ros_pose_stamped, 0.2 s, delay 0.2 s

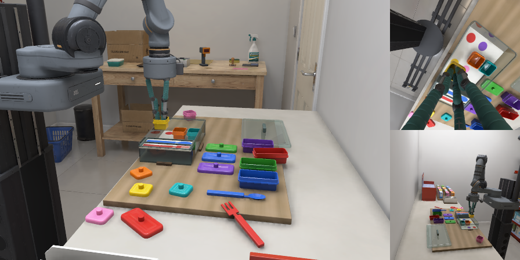R 357 129 102, 0 -1 -100, 26 97 -1, 17. Base. Camera 644 -830 409, -17 93 -33, 98 18 0
pose: {position: {x: 0.3569, y: 0.1294, z: 0.1023}, orientation: {x: -0.129, y: -0.992, z: 0.003, w: 0.001}}
gripper: {position: 0.0168}
base: {forward: 0.0000, left: 0.0000, turn_left: 0.000}

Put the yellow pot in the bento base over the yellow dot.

pose: {position: {x: 0.3570, y: 0.1285, z: 0.0596}, orientation: {x: -0.130, y: -0.992, z: 0.002, w: 0.000}}
gripper: {position: 0.0167}
base: {forward: 0.0000, left: 0.0002, turn_left: 0.000}
